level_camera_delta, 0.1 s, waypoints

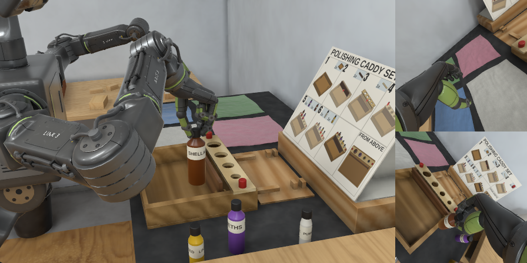R -20 353 850, -1 100 0, 82 1 58, 13, tips 15 32 124, 25 61 126, 6 60 125, -10 43 56, -22 42 51. L -106 401 1404, 0 100 0, -98 -1 -21, 65, tips 15 -7 124, 21 -87 125, 4 -87 125, -13 -87 122, -28 -90 109. Base. Camera 591, -2 39 92, 100 5 0

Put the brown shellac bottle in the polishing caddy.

R505499527500500499487t502519494i497488496m500492497r500500500l500500500 L499500500499500500501t500500500i500500500m500500500r500500500l500500500 B500500500
